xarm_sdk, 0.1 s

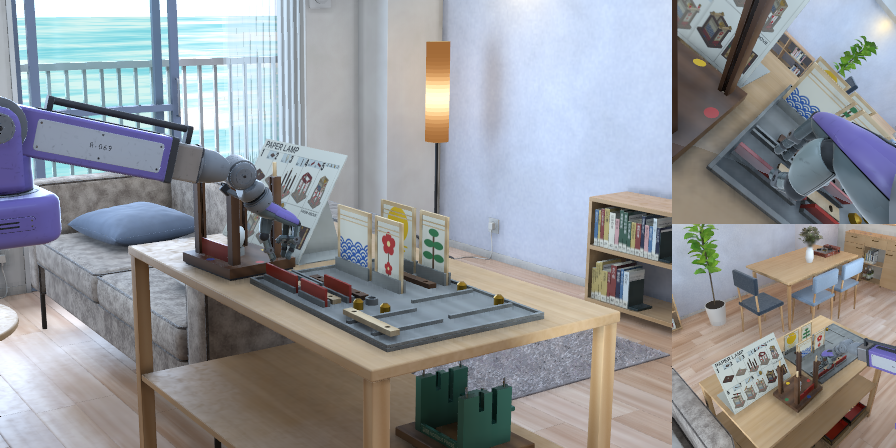R 664 -24 861, 0 0 -100, 100 3 0, 20, tips 15 30 122, 24 65 123, 6 65 123, -8 31 78, -19 32 70. Base. Camera -449 -1935 1399, 54 82 -21, 83 -55 -1
arm.set_servo_cartesian([663.5, -23.9, 861.4, 180.0, -0.2, 91.5])
arm.set_gripper_position(186)
arm.move_thumb(15.1, 29.5, 122.4)
arm.move_index(24.2, 64.6, 123.2)
arm.move_middle(6.5, 65.2, 123.3)
arm.move_ring(-8.5, 31.5, 78.1)
arm.move_little(-18.6, 32.2, 70.4)
base.move(0.0, 0.0, 0.0)

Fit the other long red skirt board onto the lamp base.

arm.set_servo_cartesian([663.3, -24.5, 856.6, 180.0, -0.2, 91.5])
arm.move_thumb(15.3, 29.5, 122.5)
arm.move_index(24.2, 64.2, 123.0)
arm.move_ring(-8.8, 31.4, 76.9)
arm.move_little(-18.3, 32.4, 70.8)
base.move(0.0, 0.1, 0.0)
